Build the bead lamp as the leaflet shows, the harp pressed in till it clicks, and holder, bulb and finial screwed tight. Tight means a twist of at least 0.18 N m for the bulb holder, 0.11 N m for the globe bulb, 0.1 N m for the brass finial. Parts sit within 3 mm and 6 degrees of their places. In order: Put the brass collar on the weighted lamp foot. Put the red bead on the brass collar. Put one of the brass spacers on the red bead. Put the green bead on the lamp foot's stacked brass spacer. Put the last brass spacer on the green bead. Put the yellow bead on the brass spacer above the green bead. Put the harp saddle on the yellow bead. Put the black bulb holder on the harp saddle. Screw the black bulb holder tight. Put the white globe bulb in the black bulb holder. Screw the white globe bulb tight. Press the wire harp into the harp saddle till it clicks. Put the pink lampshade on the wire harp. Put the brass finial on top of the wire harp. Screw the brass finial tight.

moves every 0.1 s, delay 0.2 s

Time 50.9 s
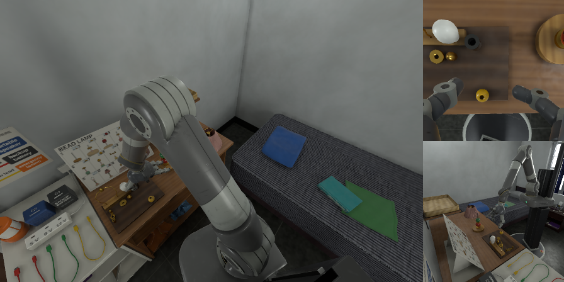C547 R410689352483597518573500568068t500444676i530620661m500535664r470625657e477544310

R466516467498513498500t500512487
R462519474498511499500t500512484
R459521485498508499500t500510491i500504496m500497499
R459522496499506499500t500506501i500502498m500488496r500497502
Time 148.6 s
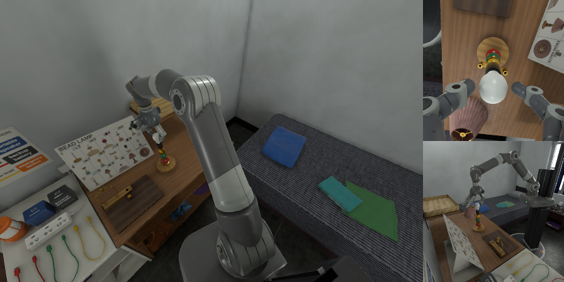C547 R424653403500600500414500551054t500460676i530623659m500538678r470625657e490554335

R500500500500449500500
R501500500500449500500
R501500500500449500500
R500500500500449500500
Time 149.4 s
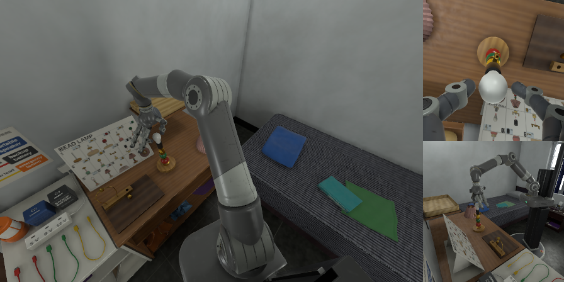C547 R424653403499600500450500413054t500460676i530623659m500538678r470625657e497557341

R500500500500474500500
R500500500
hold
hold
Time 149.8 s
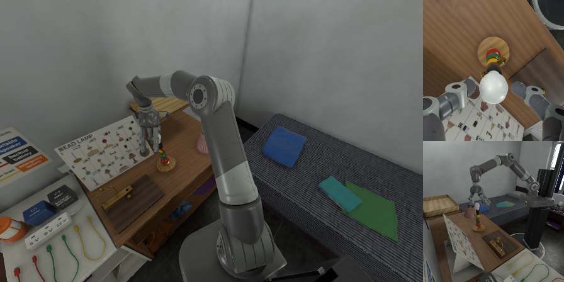C547 R424653403499600500500500400054t500460676i530623659m500538678r470625657e499559344

hold
hold
R500501500
hold
hold
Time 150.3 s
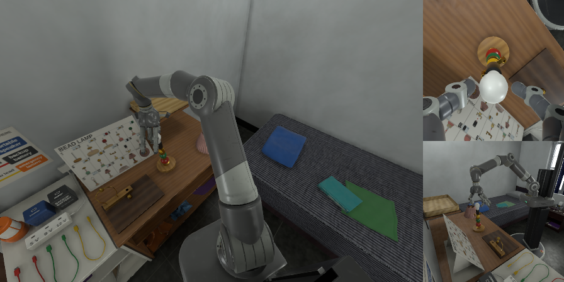C547 R424653403499600500500500400054t500460676i530623659m500538678r470625657e499559344

hold
Rt500505500i500502498m500495500
Rt500511500m500488500
Rt500512500m500488500
Rt500511500m500489500
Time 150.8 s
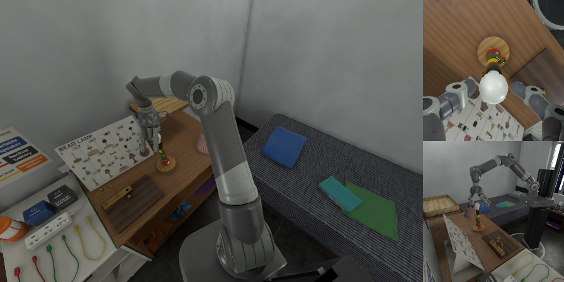C547 R424653403500600500500500400050t500462676i530622659m500536678r470625657e499559344

Rt500502499i500502498m500494498r500499501
Rt500508497i500499501m500484494r500493506
Rt500515495i500495504m500474490
Rt500516494i500492506m500474490r500492506
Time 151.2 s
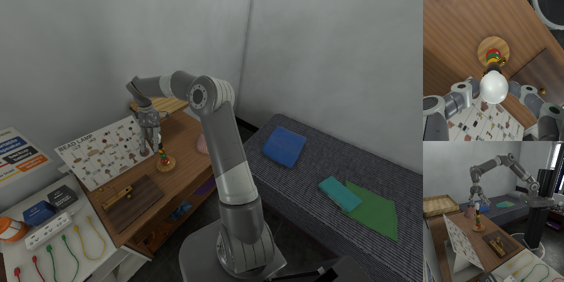C547 R424653403500600500500500400040t500467676i530621660m500530679r470624657e499559344

R501499500500505500500t500518494i500492506m500473490r500492506
R501499500500523500500i500492506r500492506
R500499500500540500500i500492505r500492505
R500499500500548500500i500493504r500492505
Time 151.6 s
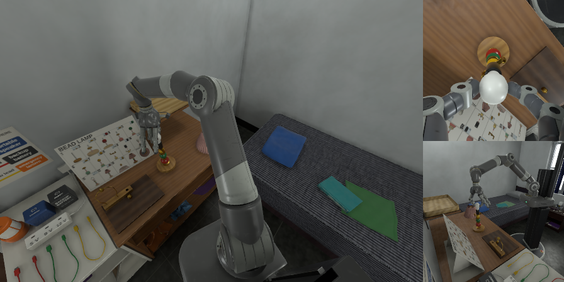C547 R424654403500600500492500400037t500468675i530613667m500529678r470614665e499559344

R500499500500549500500r500492505
R501499500500550500500i500494503r500492505
R500499500500551500500i500493504r500492505
R500499500500551500500e494497495
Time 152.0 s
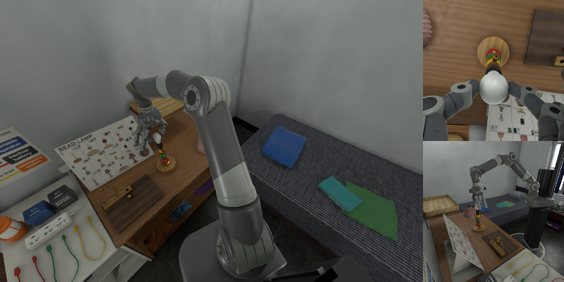C547 R424654403500600500428500431037t500468675i530605671m500529678r470604672e496557341

R500499500500551500500i500495502
R500499500500551500500
R500499500500552500500
R500499500500552500500i500498501r500501499
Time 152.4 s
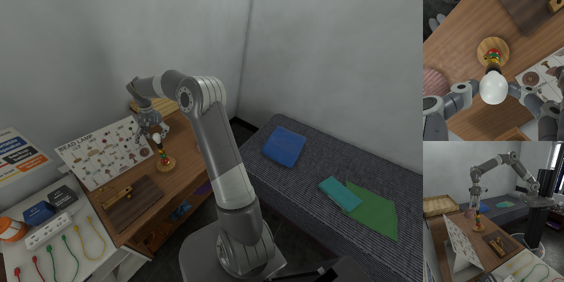C547 R424654403500600500400500503037t500468675i530597675m500529678r470598676e493556338

R500499500500551500500
R500499500500551500500
R500499500500551500500r500498501
R500499500500551500500
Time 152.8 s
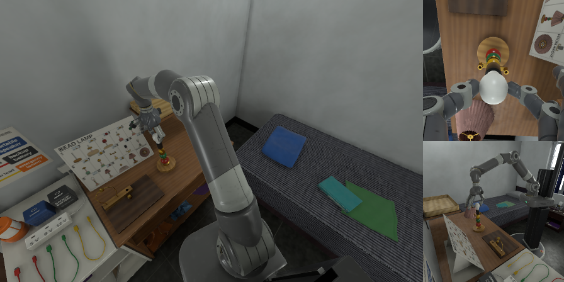C547 R424654403500600500432500573037t500468675i530595676m500529678r470598675e489554335

R500499500500551500500
R500499500500551500500
R500499500500552500500e494499495
R500499500500551500500
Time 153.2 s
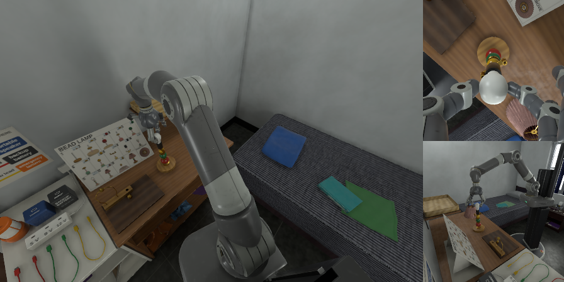C547 R424654403500600500504500600037t500468675i530595676m500529678r470596676e485553331

R500499500500551500500
R500499500500551500500
R500499500500551500500
R500499500500551500500
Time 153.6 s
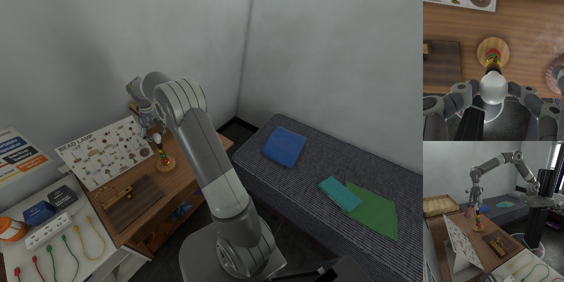C547 R424654403500600500574500567037t500468675i530595676m500529678r470596676e481553329

R500499500500551500500
R500499501500552500500
R500499501500552500500
R500499500500551500500
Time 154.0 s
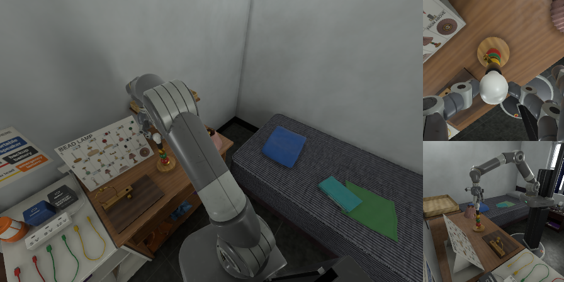C547 R424654403500600500600500494037t500468675i530595676m500529678r470596676e476554325

R500499500501549500500
R500499500501531500500
R500499500500511500500
hold
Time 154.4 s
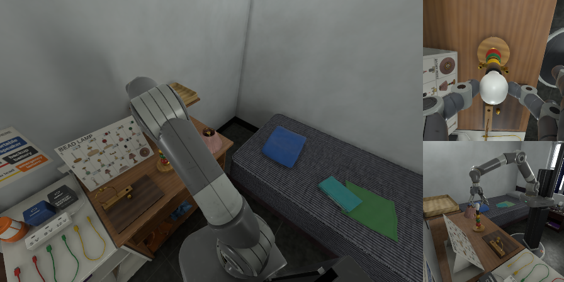C547 R424654403500600500570500429037t500468675i530595676m500529678r470596676e471555322

hold
Rt500510498m500485496
Rt500501500m500498500
Rt500499500m500501500
Rt500498500m500502500
Rt500497500m500503500
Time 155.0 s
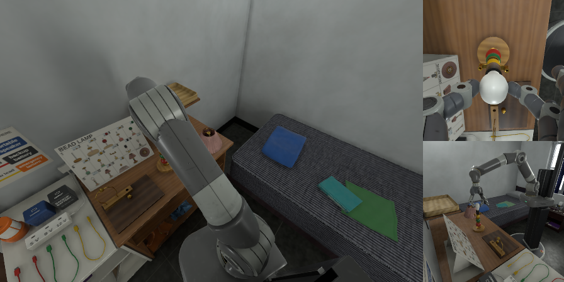C547 R424654403500600500567500426040t500467676i530595676m500530678r470596676e471555321

R501500500t500493500i500507497m500507500r500507497
Ri500517491r500516491
Rt500496500i500520488r500516490
Ri500519487r500512492
Ri500513490r500511491
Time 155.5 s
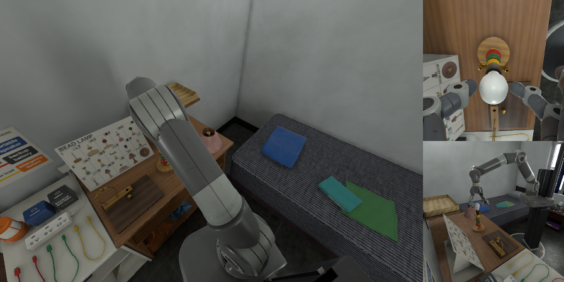C547 R424654403500600500567500426052t500462676i530602673m500537679r470604673e471555321

R500500500500490500500i500509493r500511491
R500500500500469500500
R500500500500454500500i500503497
R500500500500449500500r500502498
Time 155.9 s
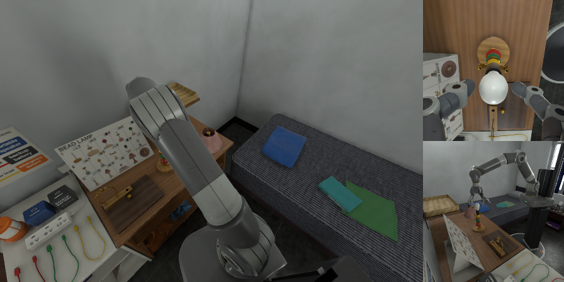C547 R424654403500600500572500430055t500460676i530622660m500539679r470619662e471555322

R500499500500449501500e515497510
R500499500500449501500r500501499
R501499501500449500500
R500500500500449500500
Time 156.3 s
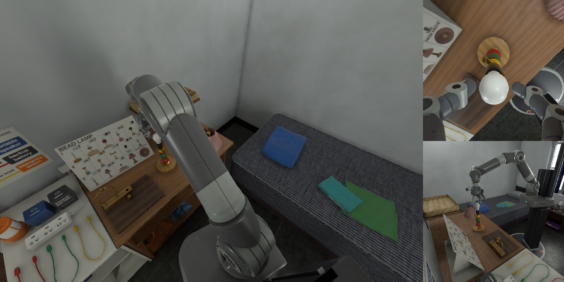C547 R424654403500600500600500497055t500460676i530624657m500539679r470624657e476554325

R500501500500449500500
R501500500500449500500
R500500499500449500500
R500500499500449500500
